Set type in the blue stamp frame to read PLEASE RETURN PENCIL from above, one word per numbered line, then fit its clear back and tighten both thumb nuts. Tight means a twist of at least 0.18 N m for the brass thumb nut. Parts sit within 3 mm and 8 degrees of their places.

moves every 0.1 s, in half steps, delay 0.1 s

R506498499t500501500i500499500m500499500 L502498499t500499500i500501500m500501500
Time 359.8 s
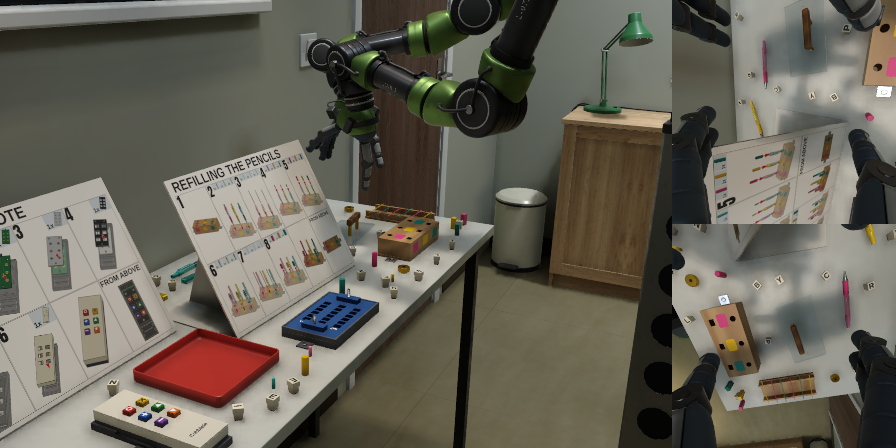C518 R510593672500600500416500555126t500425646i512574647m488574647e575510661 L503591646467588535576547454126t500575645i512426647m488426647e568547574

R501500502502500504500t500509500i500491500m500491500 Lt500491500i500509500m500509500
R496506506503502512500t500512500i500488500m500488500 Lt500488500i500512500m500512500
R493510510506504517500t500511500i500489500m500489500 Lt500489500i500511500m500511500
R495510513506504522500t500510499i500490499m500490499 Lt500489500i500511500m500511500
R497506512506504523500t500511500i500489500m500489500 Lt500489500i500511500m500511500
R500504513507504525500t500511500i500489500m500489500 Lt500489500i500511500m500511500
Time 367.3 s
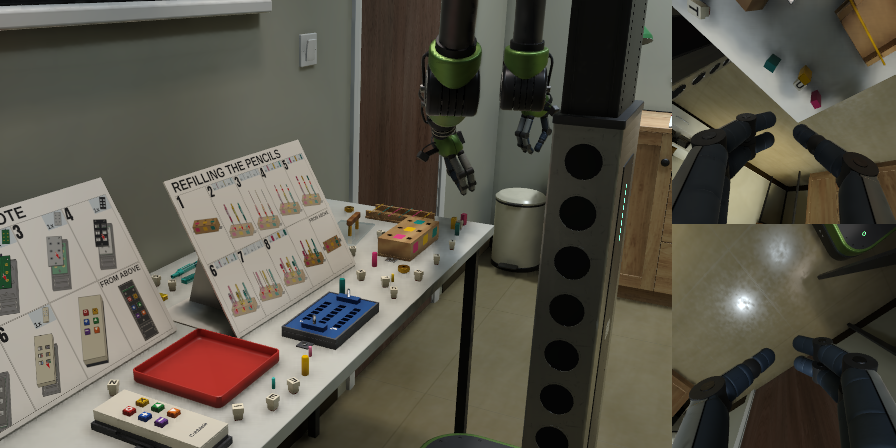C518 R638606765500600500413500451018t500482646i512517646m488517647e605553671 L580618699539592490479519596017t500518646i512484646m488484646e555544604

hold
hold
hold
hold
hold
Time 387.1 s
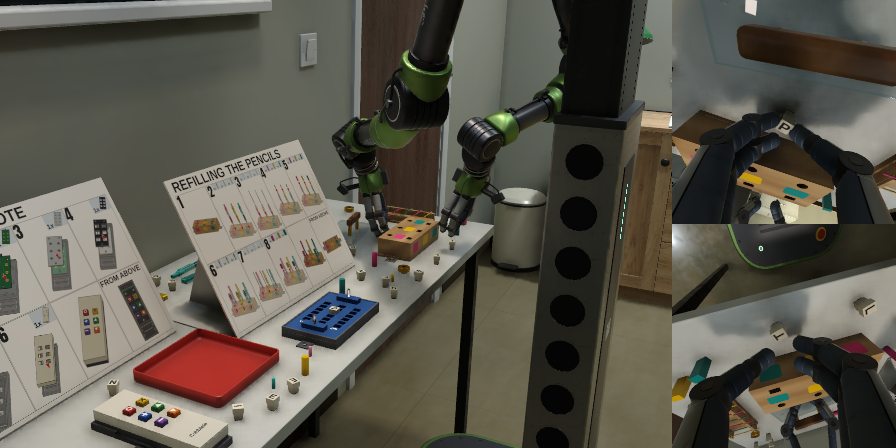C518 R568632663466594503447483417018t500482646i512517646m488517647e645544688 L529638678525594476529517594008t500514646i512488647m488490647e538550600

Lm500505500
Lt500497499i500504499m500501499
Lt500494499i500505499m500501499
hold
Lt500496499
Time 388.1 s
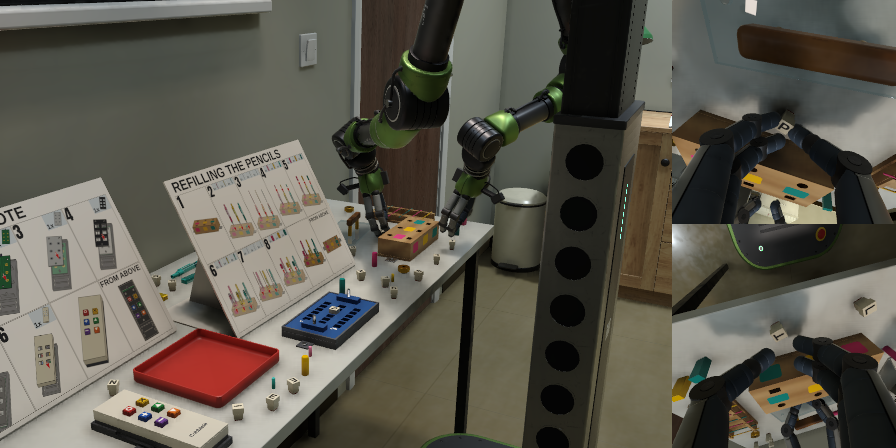C518 R568632663466594503447483417018t500482646i512517646m488517647e645544688 L529638678525594476529517594004t500513646i512488647m488495646e538550600

L492442477498498501500
L484418452498496501500
L484422413498494501500
L489446377498492501500
L500466352498492501500
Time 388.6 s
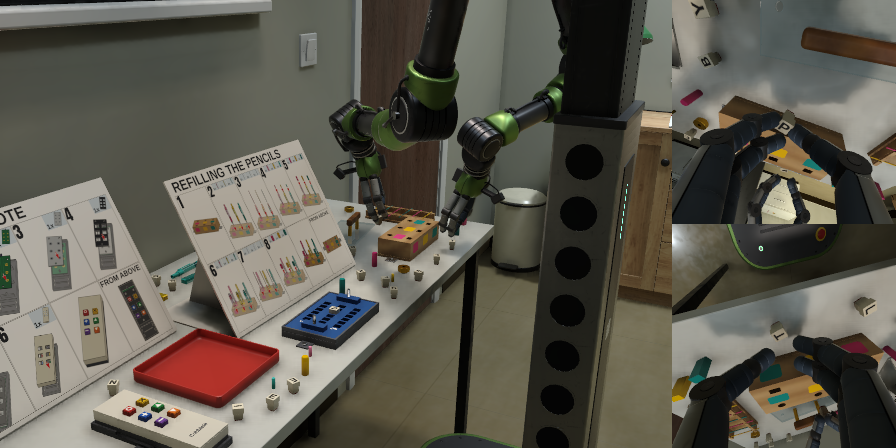C518 R568632663466594503447483417018t500482646i512517646m488517647e645544688 L527626670525594476527517595004t500513646i512488647m488495646e541554591

L510474345498494501500
L519470346496494502500
L522466347496494502500
L509470348496492502500
L491480348496492500500
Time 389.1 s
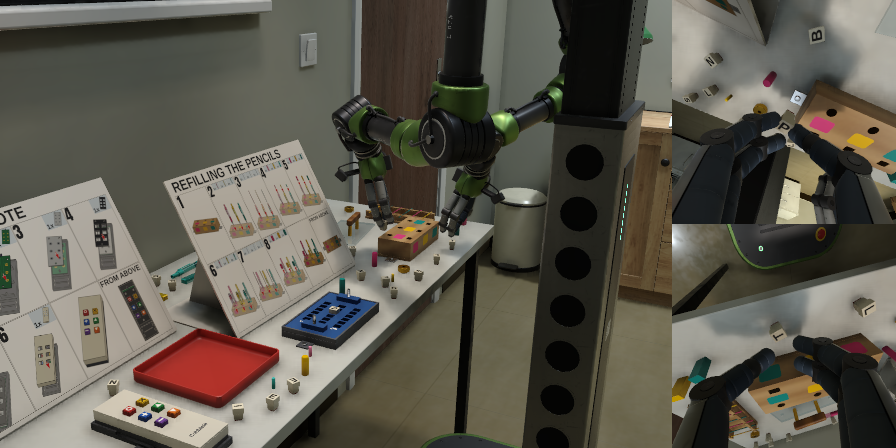C518 R568632662466594503447483417018t500482646i512517646m488517647e646544688 L528620639525594477521518596004t500513646i512488647m488495646e552558563

L466492350496492500500
L446504355
L433510359496494502500
L427514362496494502500
L425516363496494502500
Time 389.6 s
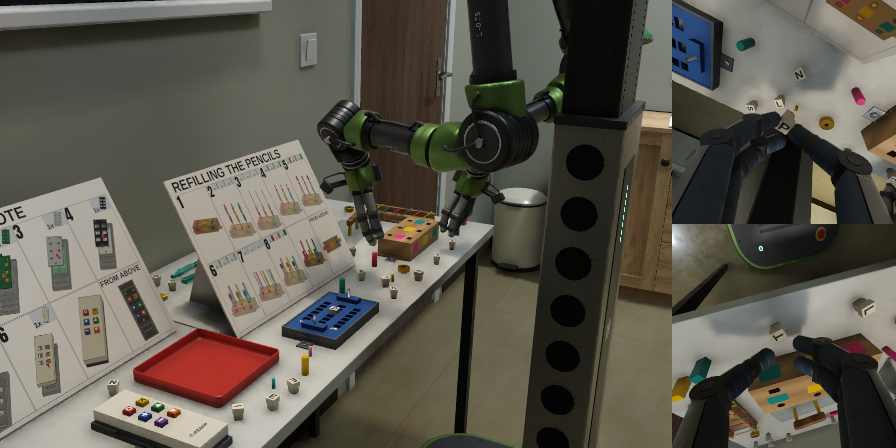C518 R568632662466594503447483417018t500482646i512517646m488517647e646544688 L519619609526594477516519597004t500513646i512488647m488495646e567556550

L425516363496494502500
L425518363496494502500
L424516363496494502500
L424518363496494502500
L424518363496494502500
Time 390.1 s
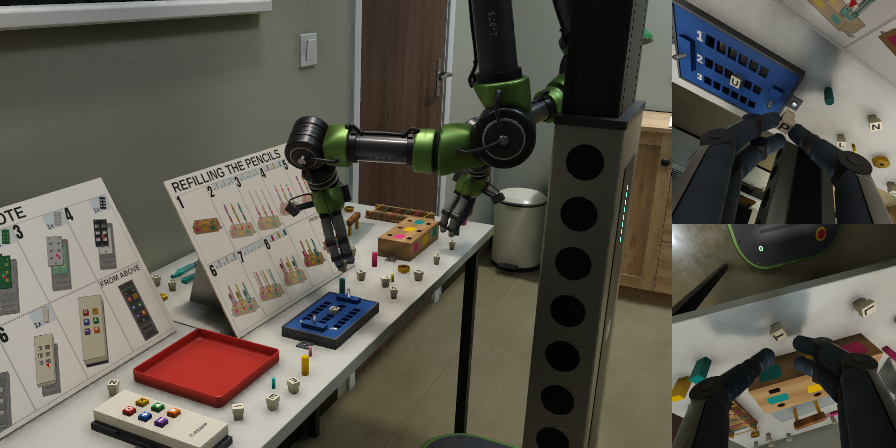C518 R568632662466594503447483417018t500482646i512517646m488517647e645544688 L504622582527594478511520597004t500513646i512488647m488495646e571556559

L429524370496494502500
L436530382496494502500
L453536414
L472536449
L487532477
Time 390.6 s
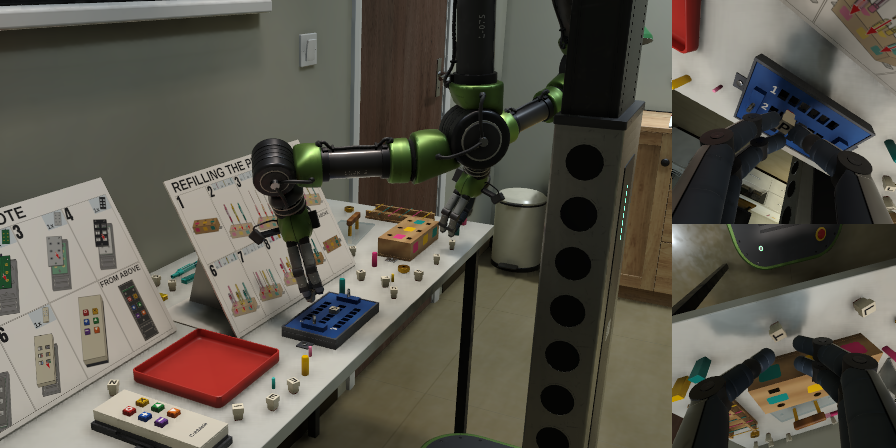C518 R568632662466594503447483417018t500482646i512517646m488517647e645544688 L490627558527594478506521598004t500513646i512488647m488495646e560558565

L496524491498500501500
hold
hold
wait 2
R500502500 L502502499
R500506500500502500500 L502506499500498500500
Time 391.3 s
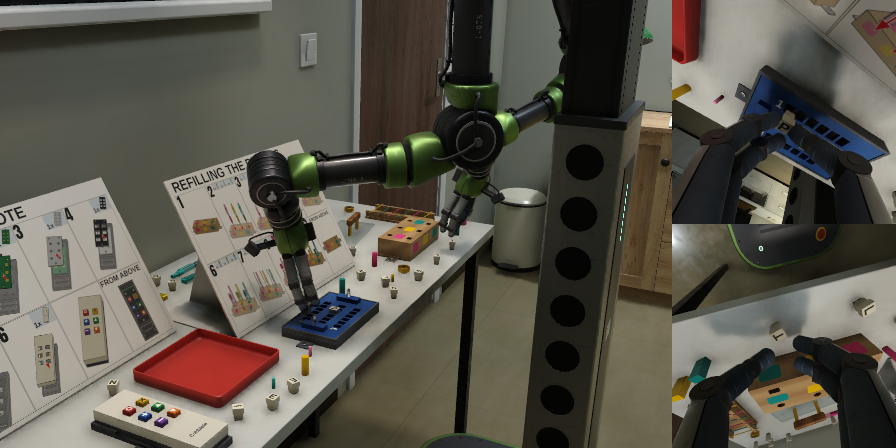C518 R568632662466594503447483417018t500482646i512517646m488517647e645544688 L489631557527594477506522597004t500513646i512488647m488495646e557558564

R500512500 L501508497
R502514499 L499510498502496499500
R502514499500502500500 L499510498
R502514499 L500510500
R500514500 L502510499
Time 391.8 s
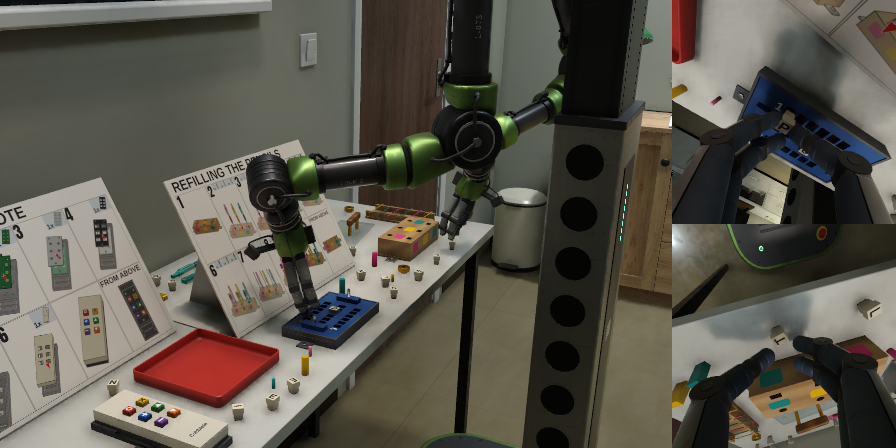C518 R568635663466594503446483418018t500482646i512517646m488517647e645545687 L489633556528594478504522598004t500513646i512488647m488495646e556558564

R500514500 L502510499
R502514499 L502510499
R502514499 L502510499
R502512499
L500504500
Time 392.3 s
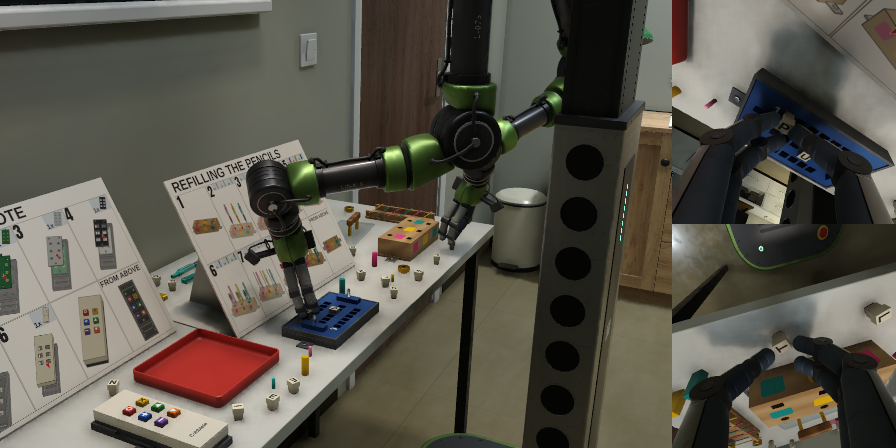C518 R568638662466594503445483418018t500482646i512517646m488517647e644545687 L489635556528594478504521598004t500513646i512488647m488495646e556558564

hold
Lt500497499i500507497
hold
hold
hold
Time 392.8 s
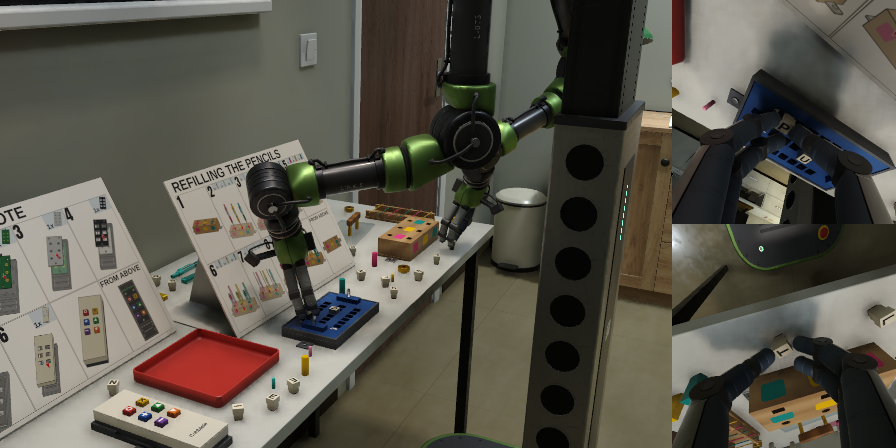C518 R568639663466594503445483418018t500482646i512517646m488517647e644545687 L489636556528594478504521598004t500513646i512488647m488495646e556558564

hold
hold
R501500502
hold
hold
hold
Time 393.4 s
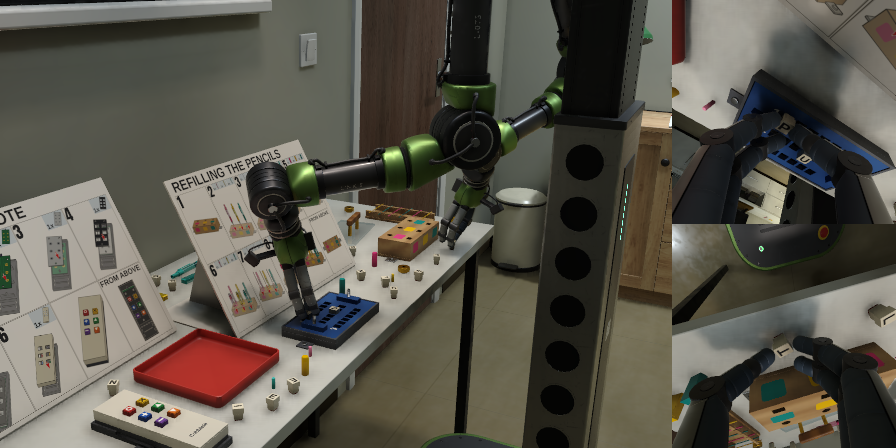C518 R568639663466594503445483418018t500482646i512517646m488517647e644545686 L489636556528594478504521598004t500513646i512489647m488495646e556558564

Rt500503500i500498500m500497500 Lt500497499i500506498
Rt500505500i500495500m500494500 Lt500499500i500502499
Rt500505500 Lt500501500i500499500
Rt500505500i500495500m500494500 Lt500502500i500498500m500498500
Rt500501500i500501500m500494500 Lt500503500i500497500m500496500
Rm500494500 Lt500504500i500496500m500495500
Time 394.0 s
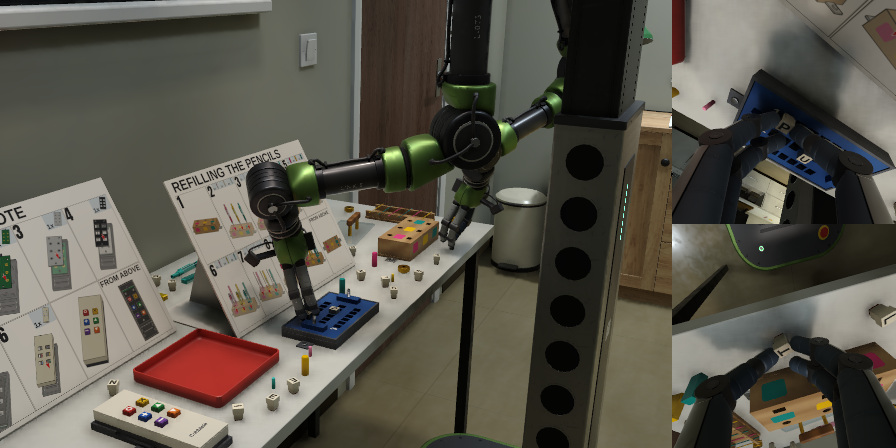C518 R568639663466594503445483418010t500486646i512514647m488511647e644545686 L489636556528594478504521598006t500514646i512487647m488495646e556558564

Ri500500499m500494499 Lt500505500i500496500m500490501
Rt500505498i500495498m500498498 Lt500502500m500491501
Rt500506498i500493499 Li500498500
Ri500494499m500500499
Li500498500m500498500
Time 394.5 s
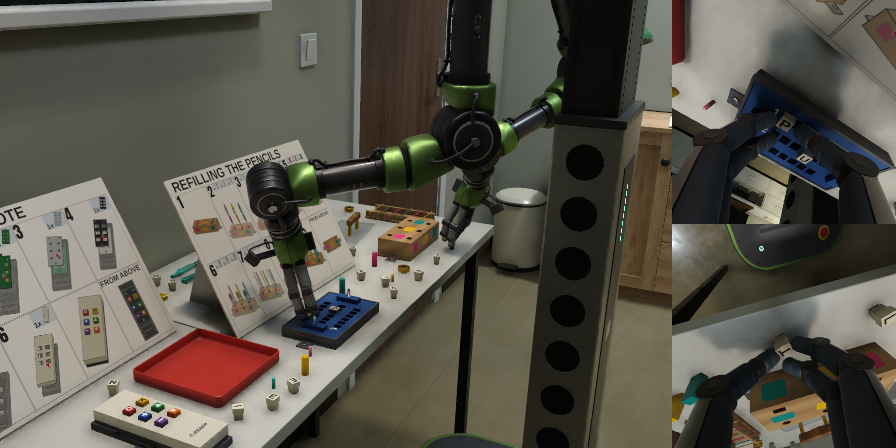C518 R568639663466594503445483418005t500488645i512515647m488505645e644545686 L489636556528594478504521598017t500518646i512484647m488485646e556558564

Ri500493498 L502494499
L501486497
L497474493
L490464487i500501500
R502490499 L480452476499500498500i500501500
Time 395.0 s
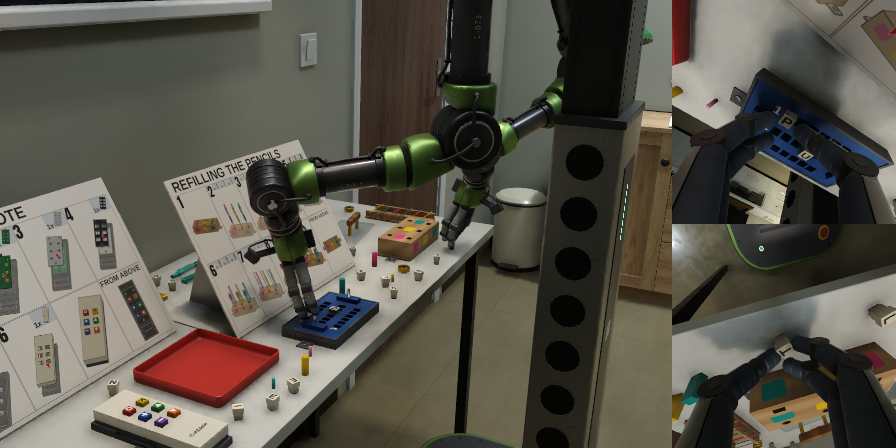C518 R568639663466594503445483418005t500488645i512515647m488505645e644545686 L489634556527594478504521598018t500518646i512482647m488483647e556558564

R501476497 L470442463
R490446483501490497500 L459446449
R474420463500478496500 L446458437
R450424430501466493500 L438472427
R431450400501460493500 L431482426
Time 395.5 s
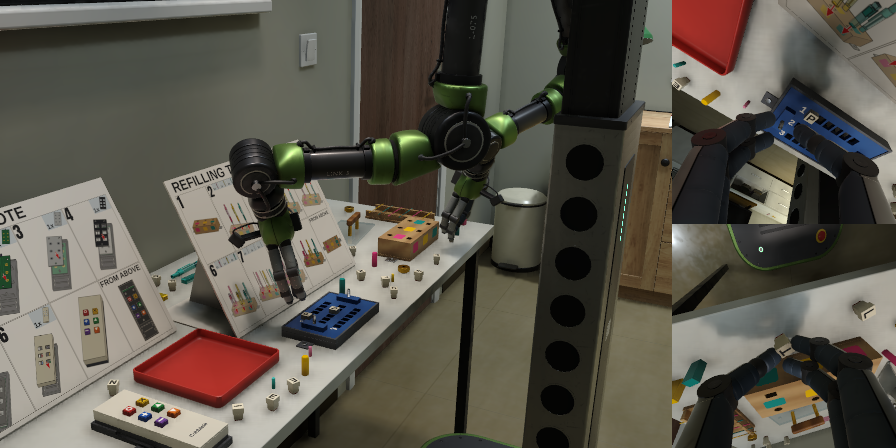C518 R567632661467594502449484416005t500488645i512515647m488505645e644545688 L483624548528594478504521598018t500518646i512483647m488483647e549558563

R417478378501456493500 L425488429
R413492369499456494500 L418492432
R412496367499456494500 L415496436
R412498367499456494500 L413498441
R413498369497456495500 L412500444
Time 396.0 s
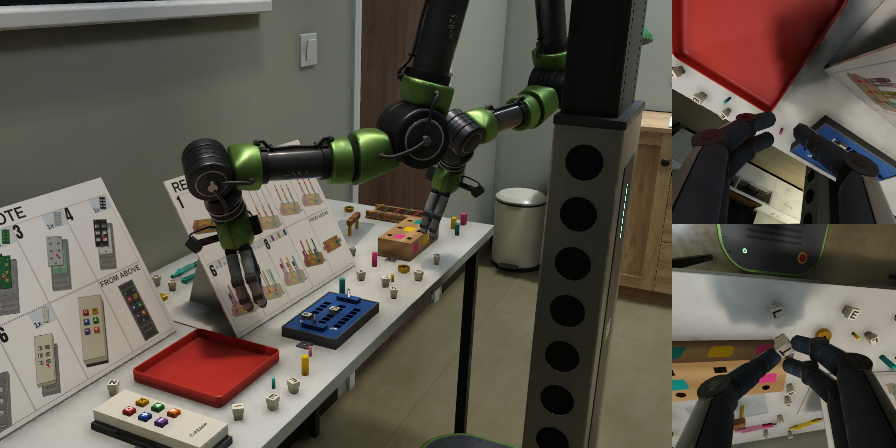C518 R551625637472596493476486404005t500488645i512515647m488505645e624554681 L466622534529593478504521598018t500518646i512483647m488483647e531556557

R413498369497456497500 L412500448
R414498368495456498500 L413500450
R413498369496456500500 L416500451
R413498369496456500500 L424500456
R413498369496456500500 L437500463
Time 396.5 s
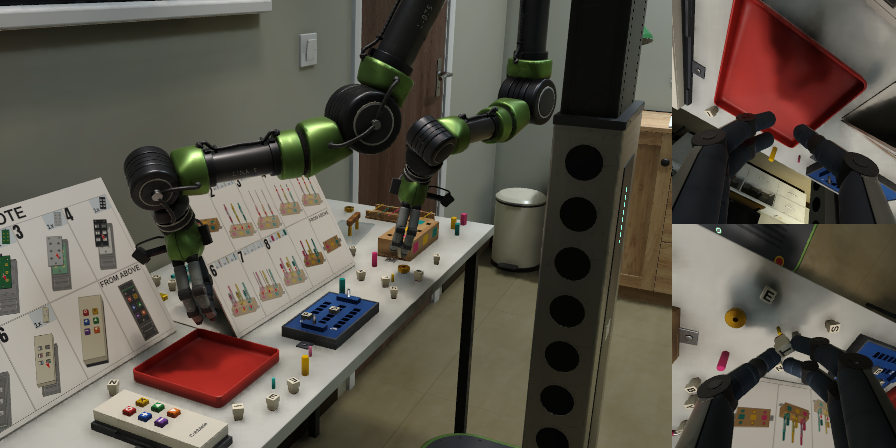C518 R532625610479596484506485401005t500488645i512515647m488505645e604558663 L448622523529593478504521598018t500518646i512483647m488483647e510547548

R414498370494456501500 L452498472
R414496370492456502500 L464498479
R414496370493456503500 L479496488
R414498370491456504500
R418504375491458504500
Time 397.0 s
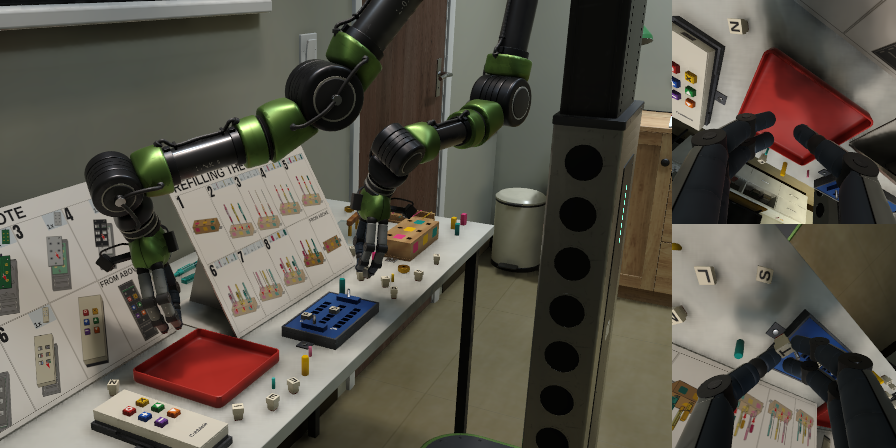C518 R513625582486596474537481409005t500488645i512515647m488505645e586555643 L437623517529593478504522598018t500518646i512483647m488483647e496537542

R424510383491462504500 L500498500
R444520412494470505500
R467528447495480504500
R488530479
R498526496t500503499i500493497
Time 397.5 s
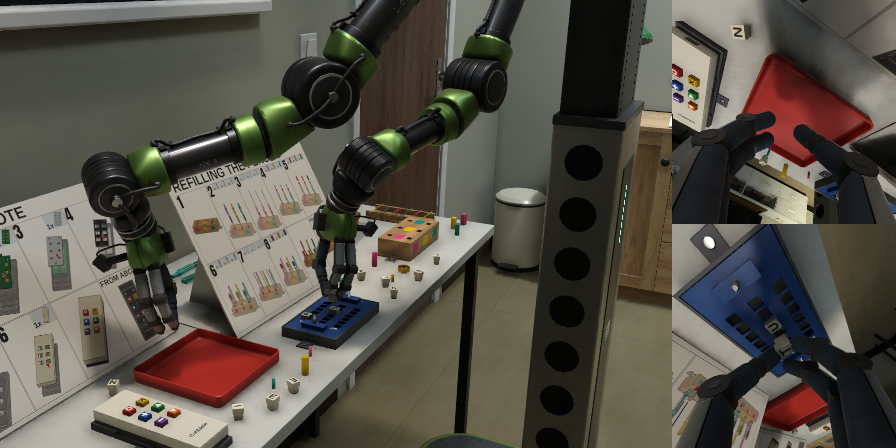C518 R498628560491594467559478422005t500488645i512515647m488505645e570545625 L436623516528593478504522598018t500518646i512483647m488483647e496537542

hold
L505496502
hold
R502500499
hold
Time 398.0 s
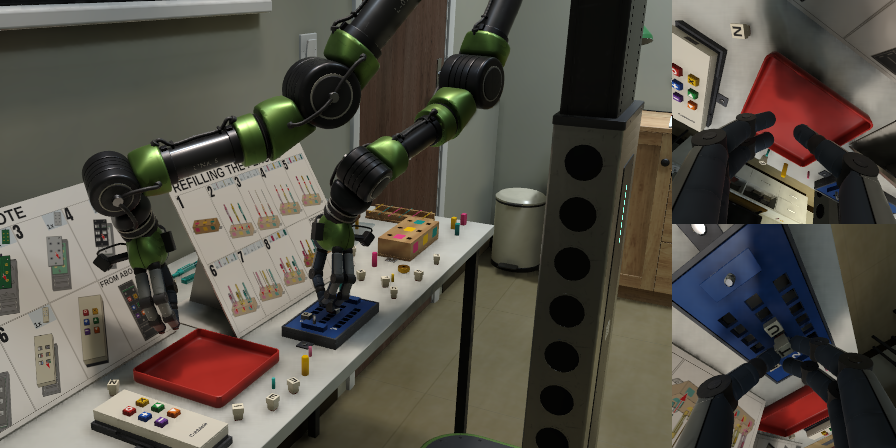C518 R498632559491594466560478423005t500488646i512515647m488505645e568543624 L436623517528593478504522598018t500518646i512483647m488483647e496537542

hold
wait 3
R503498503 L503496503
L504494505
R503496503
hold
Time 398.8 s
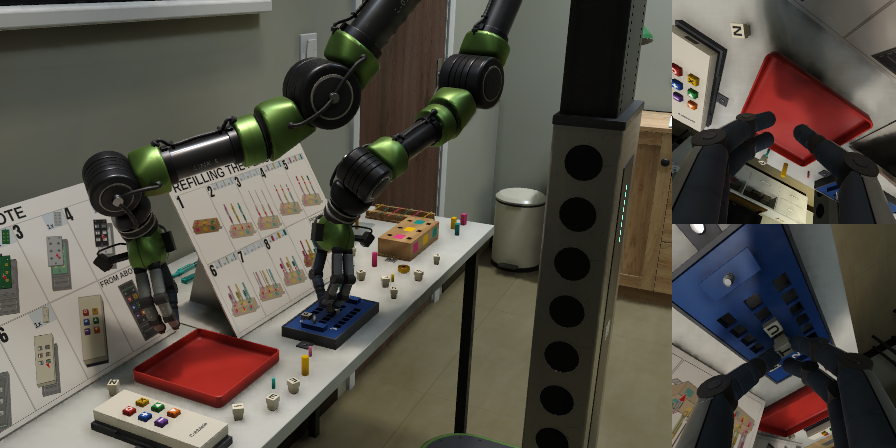C518 R498632559491594466560478423005t500488646i512515647m488505645e568543624 L437622517528593478504522598018t500518646i512483647m488483647e496537542

hold
hold
hold
R503502501
R503504501
R503506501499498503500
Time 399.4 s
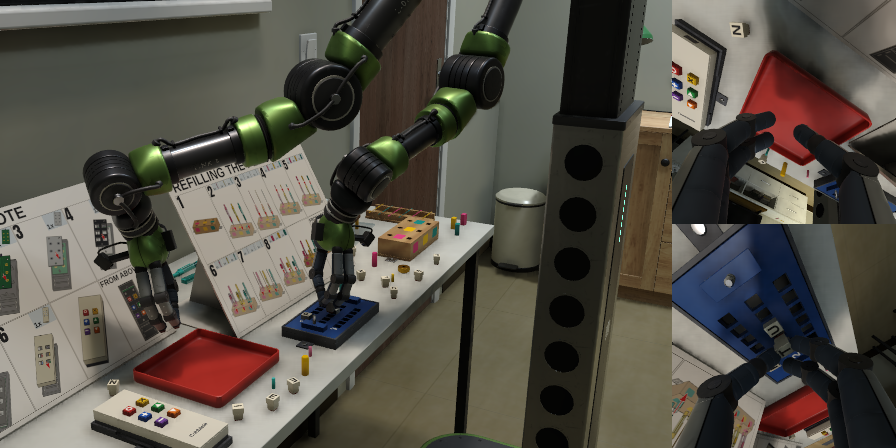C518 R498632559491594466560478423005t500488646i512515647m488505645e568543624 L437622517528593478504522598018t500518646i512483647m488483647e496538542

R502508499
R504510500
R503510501
R502510499
R502510499
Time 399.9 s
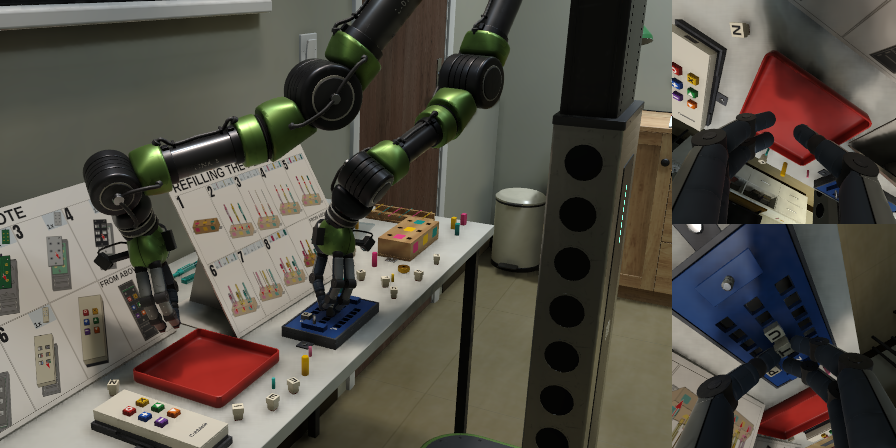C518 R498634559490594466561479424005t500488646i512515647m488505645e568543623 L437622517528593478504522598018t500518646i512483647m488483647e496538542

R503508501
hold
hold
hold
Rt500502499i500496498
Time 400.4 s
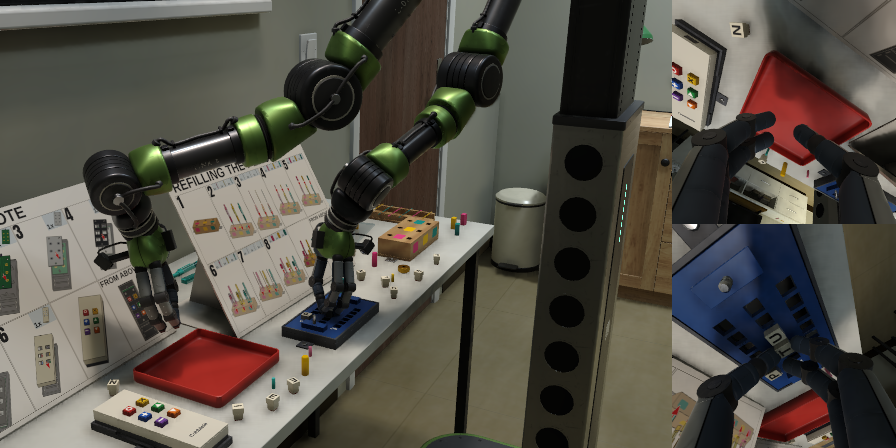C518 R498636559490594466561479424005t500488646i512515647m488505645e567542622 L437622517528593478504522598018t500518646i512483647m488483647e496538542

Rt500501500i500499500
Rt500499500i500501500m500501500
Rt500497500i500502500m500503500
Rt500496500i500503500m500504500
Rt500494500i500504499m500506500
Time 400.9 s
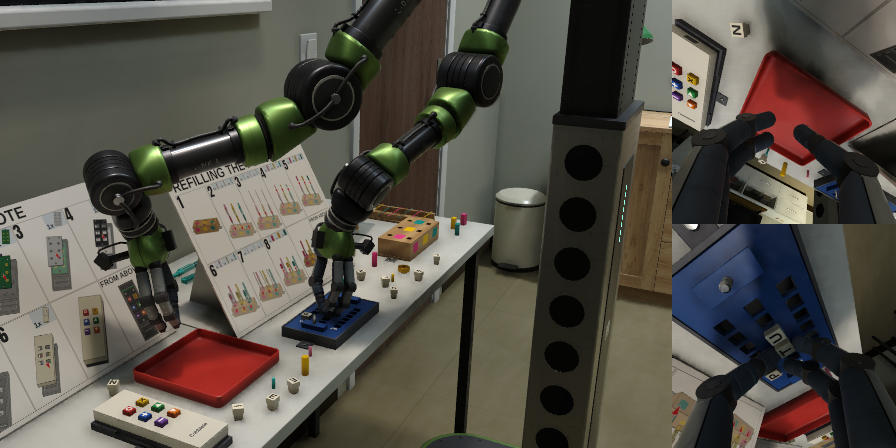C518 R498636559490594466561479424007t500487645i512517647m488506645e567542622 L437622517528593478504522598018t500518646i512483647m488483647e496538542

Rt500494501m500508501
Rt500494501i500501500m500508501
R503496501t500495501i500498500
R501488502t500495501
R507472506500502500500t500495501
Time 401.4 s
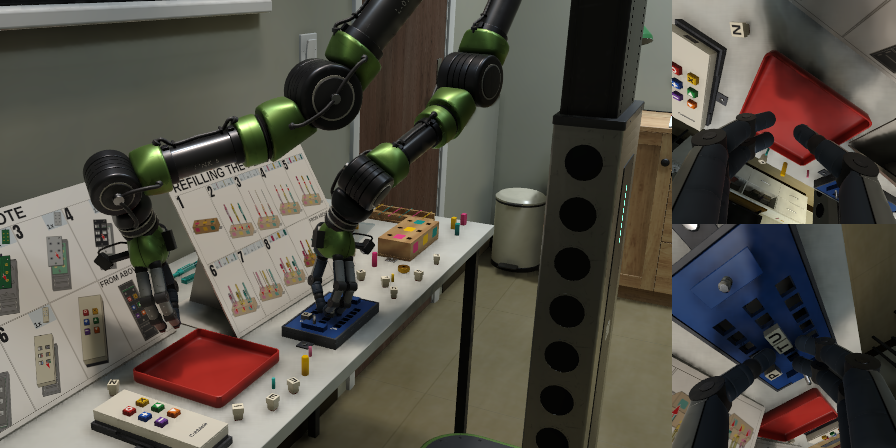C518 R498635559490594466561479424018t500482645i512519647m488516646e567542622 L437622517528593478504522598018t500518646i512483647m488483647e496537542

R523448522501510502500t500499500
R549432544502520504500t500502500 L512498501501496502500
R577444572502528504500 L539498499502484504500
R600466592503534505500 L574498499503468507500
R613486606501536506500 L611500497502448510500
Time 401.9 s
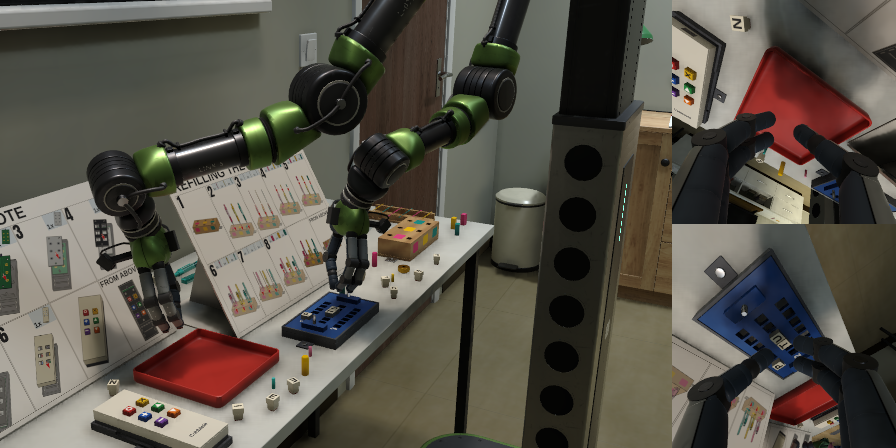C518 R505626567485594468552480417019t500481646i512518646m488516646e577550632 L439622517528594480500521598018t500518646i512483647m488483647e499539542

R617494611501536506500 L633500498505434511500
R616496614498536505500 L647500498504426509500
R616496612498536505500 L649500499506422508500
R616498612498536505500 L651502498506420504500
R616498612496536506500 L651502498507420501500
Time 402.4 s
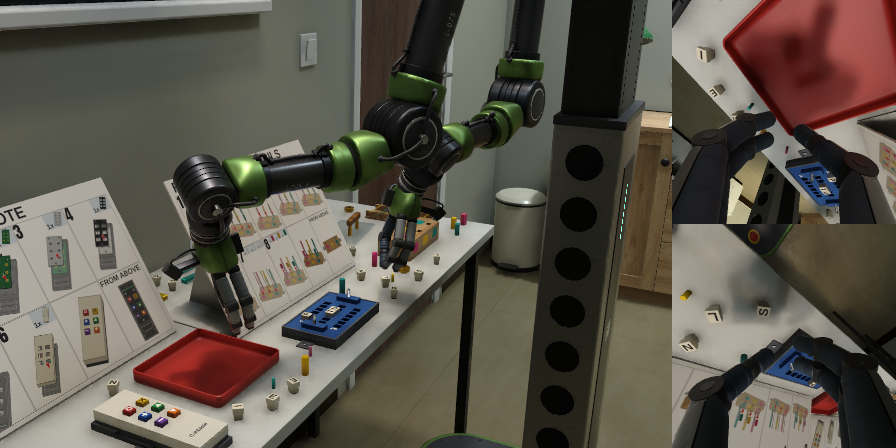C518 R529624589473593473530482407018t500482646i512518646m488516646e598558655 L466623516527596497453516587018t500518646i512483647m488483647e528554549

R616500612497536508500 L651502498507420497500
R616498612497536508500 L647502498506422495500
R611498607494534507500 L642502498507426490500
R601498599494532507500 L629502498506434489500
R578498578495522504500 L599502500504452489500
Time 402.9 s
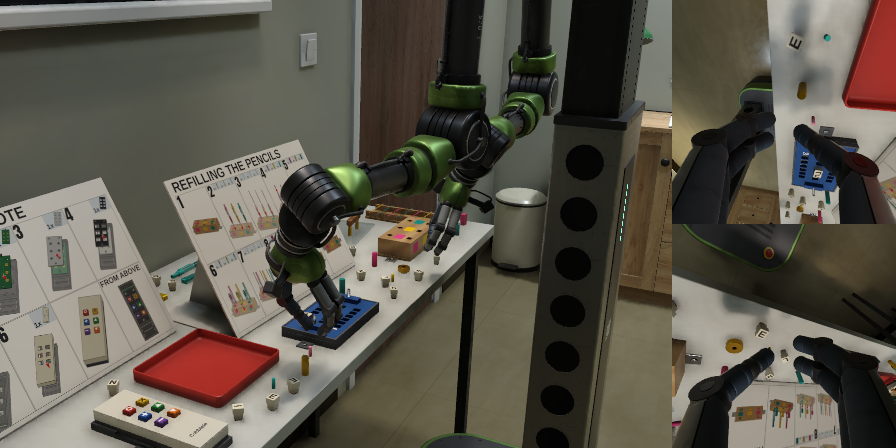C518 R552624612462590478507480402018t500482646i512518646m488516646e612556680 L497623516526595517414514549018t500518646i512483647m488483647e551558562

R551500553499514503500 L566502500501472493500
R527500529500506500500 L535500499
hold
hold
R502500499
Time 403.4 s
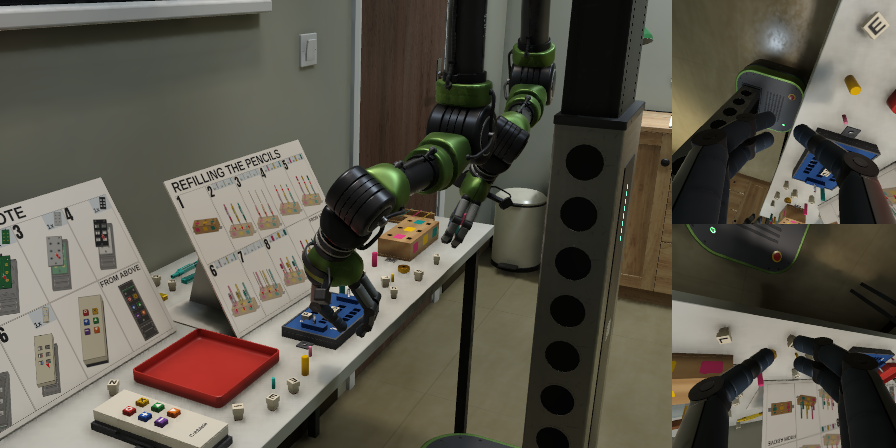C518 R561624621459589481499479402018t500482646i512518646m488516646e615552692 L508623516526594523408517534018t500518646i512483647m488483647e555558570

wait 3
L500500500
R499502498 L499502498
hold
hold
L500500500
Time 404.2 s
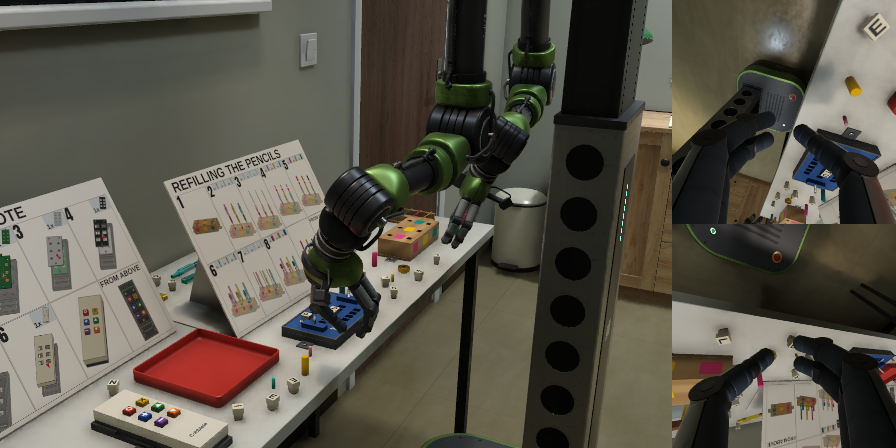C518 R561624620459589481499479402018t500482646i512518646m488516646e615553692 L508624516526594523408517534018t500518646i512483647m488483647e555558569

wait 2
B501501500
B505509500
B513523500
B521536500
B525542500
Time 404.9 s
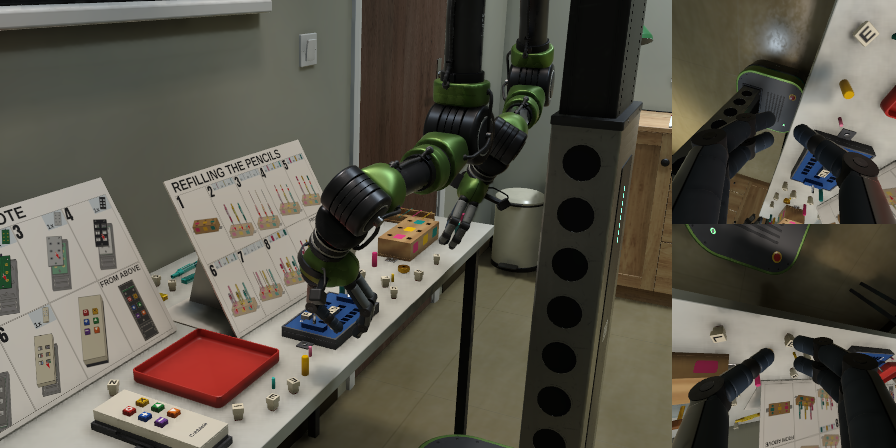C518 R558624619458589480499478402018t500482646i512518646m488516646e611553690 L505623514525594522408517534018t500518646i512483647m488483647e551558567

B524541500
B520534500
B512520500
hold
hold
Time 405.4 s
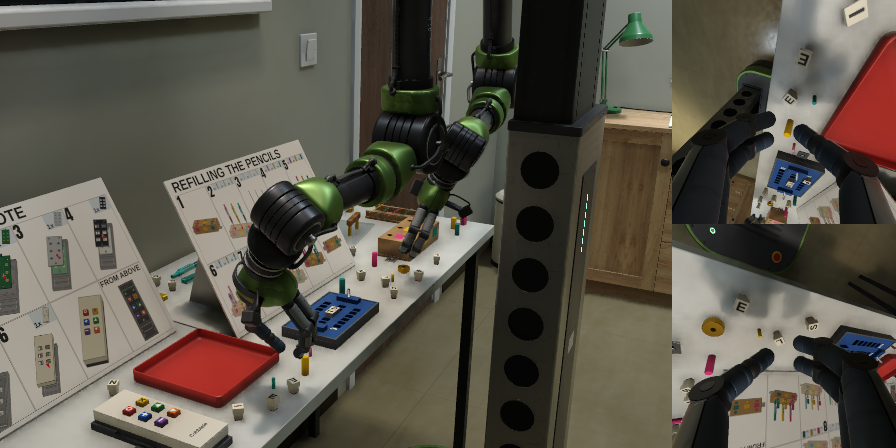C518 R537624605460590481499479402018t500482646i512518646m488516646e593553678 L484625501527594523408518535018t500518646i512483647m488483647e533558556

hold
hold
R492500493
hold
hold
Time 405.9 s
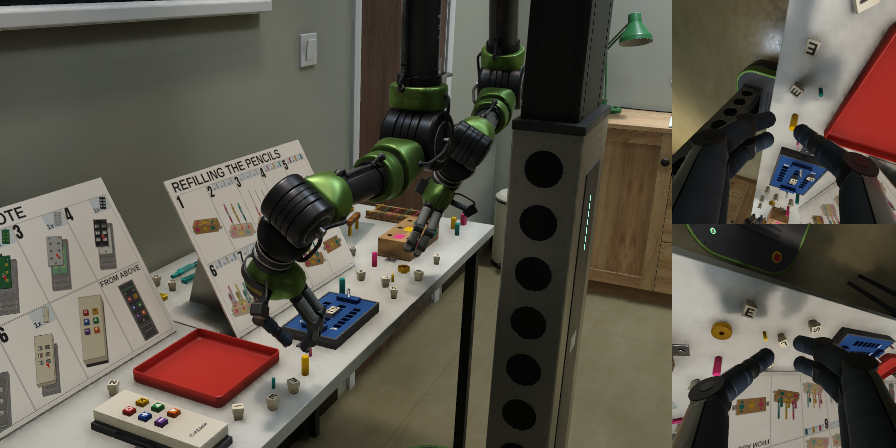C518 R540624607459589481499478402018t500482646i512518646m488516646e593553679 L487623503526594522408517534018t500518646i512483647m488483647e534558556

hold
hold
hold
hold
hold
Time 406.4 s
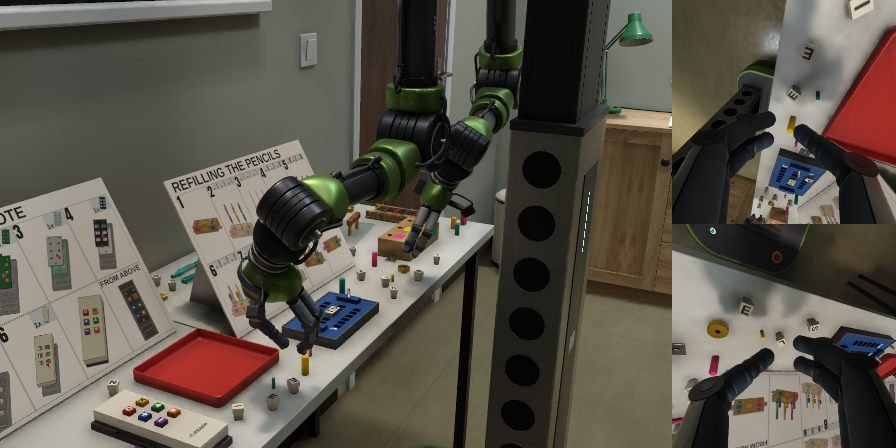C518 R539624607459589481499479402018t500482646i512518646m488516646e593553678 L486624502526594523408517535018t500518646i512483647m488483647e533558556

hold
R512500521501506497500 L463500497499510503500i500499500
R524500542500514496500 L426500497498520505500
R533502562501520493500 L386500496497530508500
R535502570501524493500 L368502495497536508500
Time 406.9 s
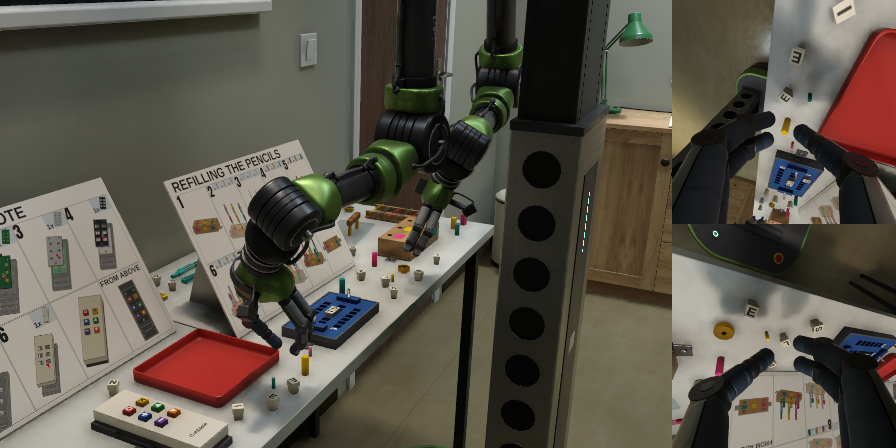C518 R541624609459590482496479402018t500482646i512518646m488516646e594552680 L481624502526594521409516538018t500518646i512483647m488483647e532558553

R536502574500526491500 L356502494497538508500
R540502576500528491500 L353502493497540508500
R541506578500530491500 L353500493497542508500
R542512577503532492500 L353500493497542508500
R541520574503532492500 L354500495497542508500
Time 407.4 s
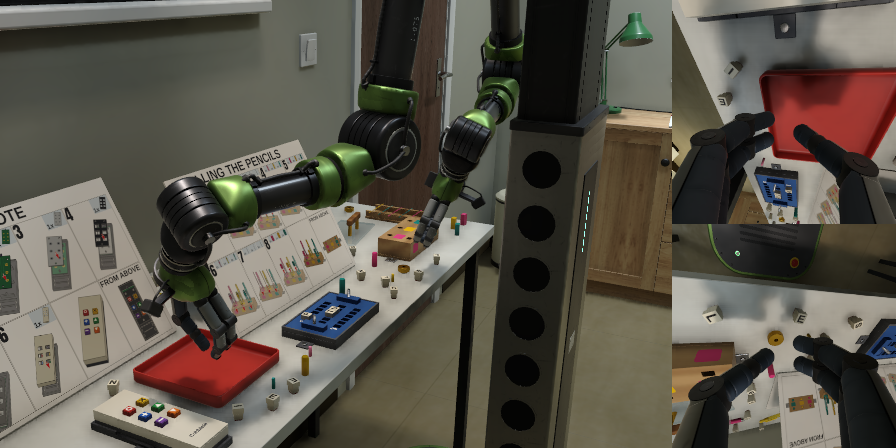C518 R548625624462592490477480405018t500482646i512518646m488516646e599547689 L452625500526596512422514561019t500518646i512482647m488483647e516557538

R537526566501530493500 L356504494498540505500
R528530551502524495500 L370516494498538505500
R519530535500518496500 L389530494497534503500
R511530519501512497500 L430538497497526503500
R506528508 L467538500499516503500
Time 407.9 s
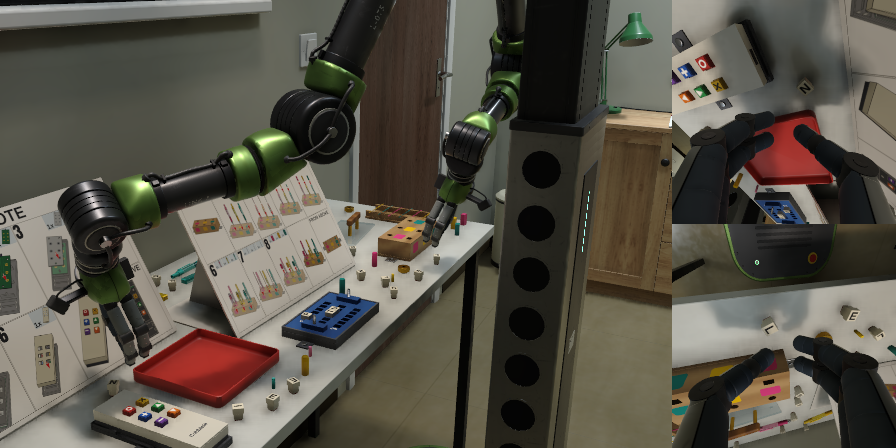C518 R555630637465594498458482411018t500482646i512518646m488516646e605543693 L423627499526597503442513581019t500518646i512482647m488483647e490546526

L492526502
R504510500
hold
hold
hold
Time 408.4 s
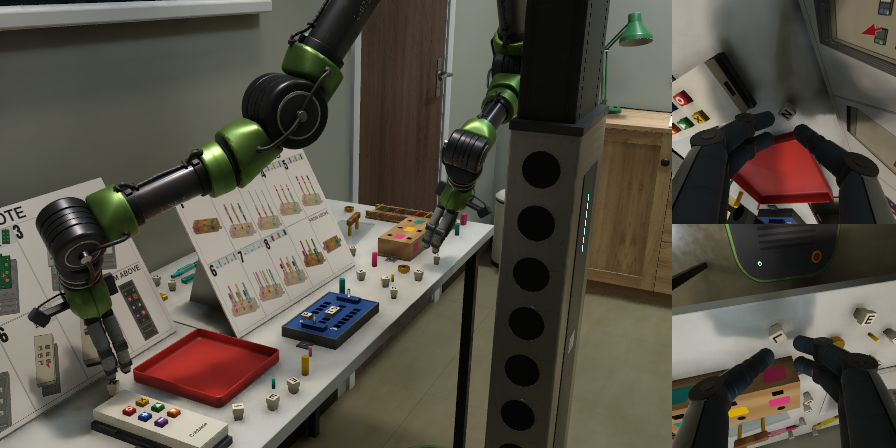C518 R556634638466594499455483412018t500482646i512518646m488516646e606544692 L419633499525597500448513585019t500518646i512482647m488483647e483541523

R503508501500502500500
R505516502
R505524502
R504526500
R504520500
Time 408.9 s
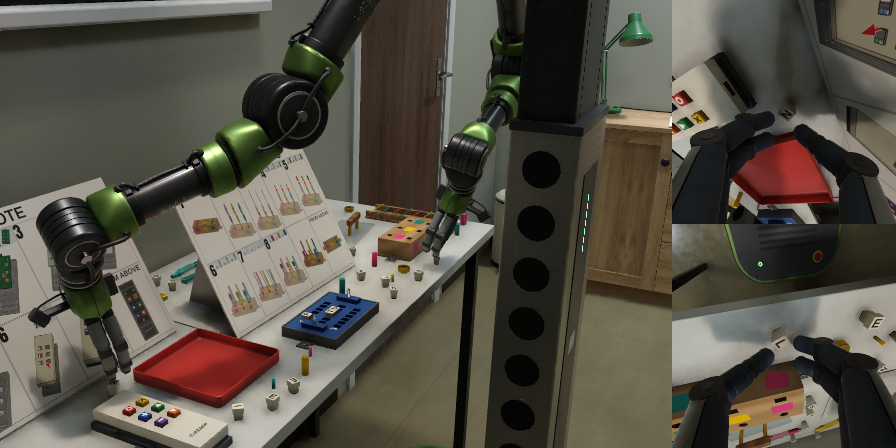C518 R556636638466594499454483413018t500482646i512518646m488516646e605544692 L419633499525597500448513585019t500518646i512482647m488483647e483541523

hold
hold
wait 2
Rt500506499i500495500m500496500
hold
Rt500505500
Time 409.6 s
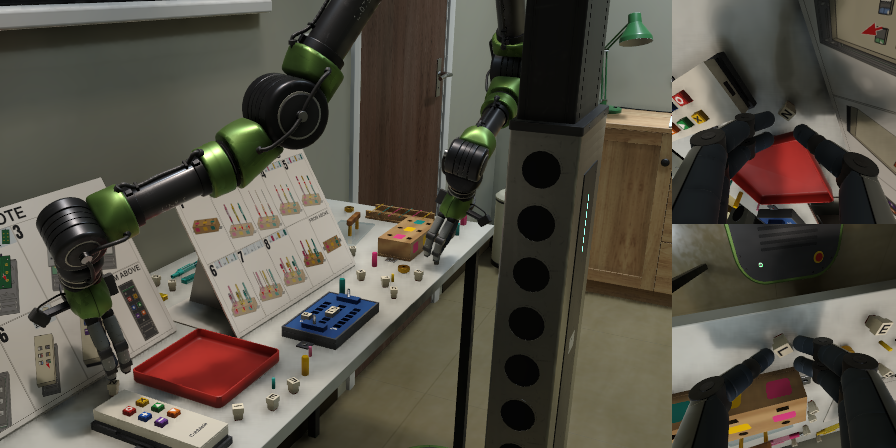C518 R556638638466594499454483413017t500482646i512517646m488516646e605545691 L419633499525597500448513585019t500518646i512482647m488483647e483541523

Ri500498500m500496500
Rt500499500i500500499m500496500
hold
Rm500496501
Rm500496500
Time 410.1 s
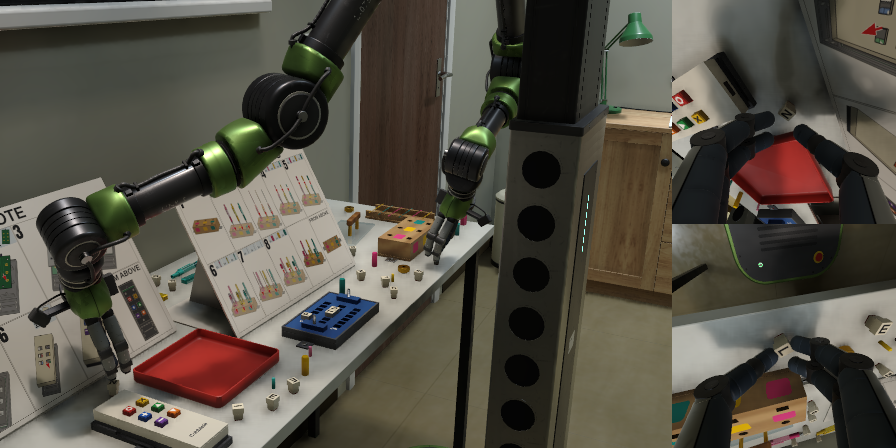C518 R556638638466594499454483413010t500485646i512515646m488510646e605545691 L419633499525597500448513585019t500518646i512482647m488483647e483541523

Ri500501500m500495500
Rt500502499i500499500m500499499
Rt500505498i500497499m500498498
Rm500499499
hold
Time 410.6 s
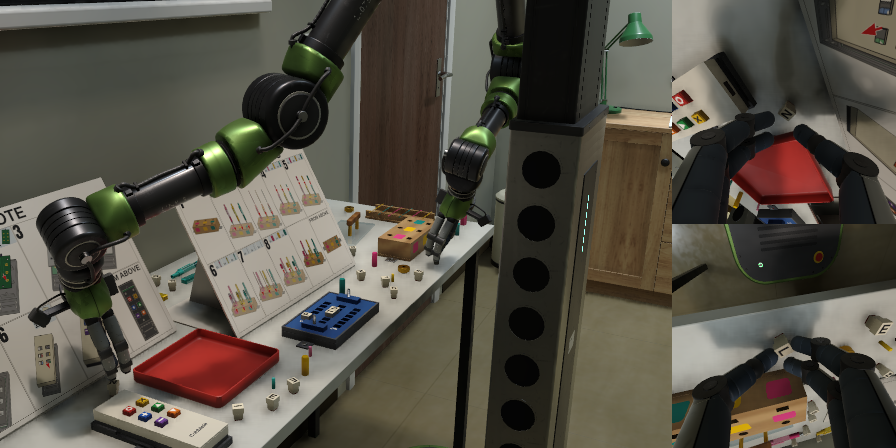C518 R556638638466594499454483413007t500486645i512515646m488506646e605545691 L419633499525597500448513585019t500518646i512482647m488483647e483541523

Rt500502500
hold
Ri500496499
R503494501
R503484501
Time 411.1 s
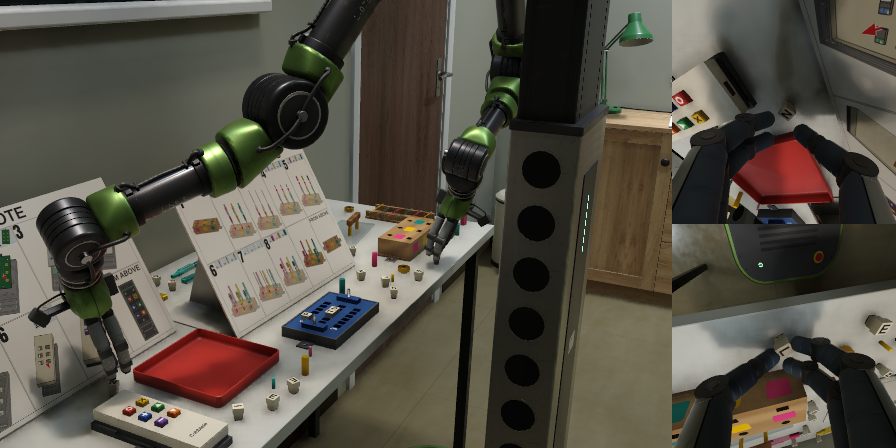C518 R556638638466594499454483413006t500487645i512515646m488505645e605545691 L419633499525597500448513585019t500518646i512482647m488483647e483541523

R497458493497516499500t500503499
R487428477494542501500
R473420451489566501500
R457440421483578501500
R442468399478582501500
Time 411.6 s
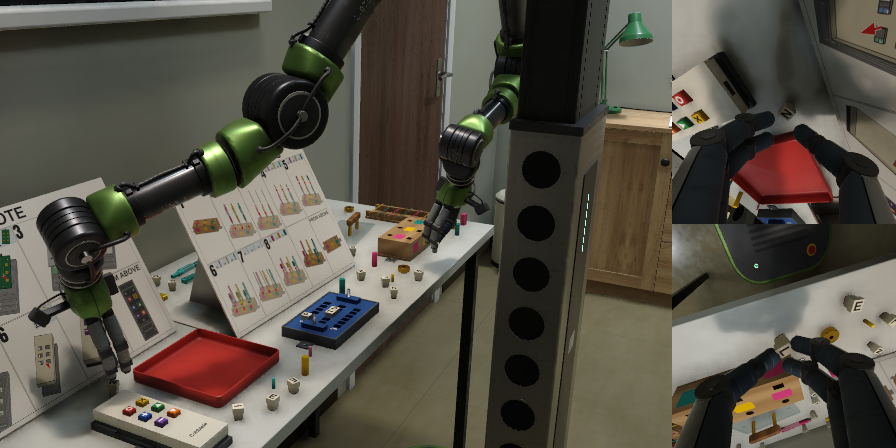C518 R554629635466594503439480423006t500487645i512515646m488505645e607545688 L419633499525597500448513585019t500518646i512482647m488483647e483541523

R434488390478582499500
R432496386479584497500
R432498386482584495500
R431498384489584490500
R428498383496584486500
